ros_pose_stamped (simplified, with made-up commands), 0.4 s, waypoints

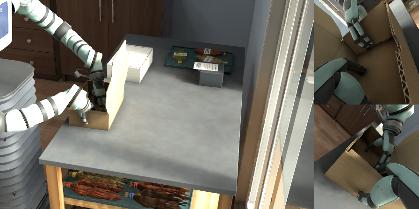R 429 5 30, 1 5 -100, 15 99 5, 24, tips 13 33 102, 17 67 105, 3 72 105. L 432 145 13, 2 -2 -100, -60 80 -3, 81, tips 13 7 102, 18 -89 104, 3 -90 105. Base. Camera 942 -1352 982, -15 84 -51, 98 20 4
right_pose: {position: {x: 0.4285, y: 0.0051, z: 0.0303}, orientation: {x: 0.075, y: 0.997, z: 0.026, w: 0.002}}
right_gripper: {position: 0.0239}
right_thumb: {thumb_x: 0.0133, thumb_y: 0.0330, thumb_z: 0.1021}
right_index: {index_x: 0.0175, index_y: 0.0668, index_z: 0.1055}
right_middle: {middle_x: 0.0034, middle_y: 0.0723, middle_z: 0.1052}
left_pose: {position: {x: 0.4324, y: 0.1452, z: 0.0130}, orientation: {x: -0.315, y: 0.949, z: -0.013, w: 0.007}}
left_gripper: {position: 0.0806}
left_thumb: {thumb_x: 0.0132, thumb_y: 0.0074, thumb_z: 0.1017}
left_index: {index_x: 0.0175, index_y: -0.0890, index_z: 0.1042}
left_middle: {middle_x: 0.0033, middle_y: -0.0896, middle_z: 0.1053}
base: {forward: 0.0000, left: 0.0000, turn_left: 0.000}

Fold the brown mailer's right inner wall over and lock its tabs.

right_pose: {position: {x: 0.4295, y: 0.0060, z: 0.0297}, orientation: {x: 0.075, y: 0.997, z: 0.026, w: 0.002}}
right_gripper: {position: 0.0064}
right_thumb: {thumb_x: 0.0143, thumb_y: 0.0437, thumb_z: 0.0992}
right_index: {index_x: 0.0175, index_y: 0.0580, index_z: 0.1044}
right_middle: {middle_x: 0.0034, middle_y: 0.0680, middle_z: 0.1053}
left_pose: {position: {x: 0.4306, y: 0.1487, z: 0.0036}, orientation: {x: -0.316, y: 0.949, z: 0.002, w: -0.001}}
left_gripper: {position: 0.0693}
left_thumb: {thumb_x: 0.0121, thumb_y: 0.0063, thumb_z: 0.1019}
left_index: {index_x: 0.0174, index_y: -0.0892, index_z: 0.1045}
left_middle: {middle_x: 0.0037, middle_y: -0.0719, middle_z: 0.1073}
base: {forward: 0.0000, left: 0.0001, turn_left: 0.000}
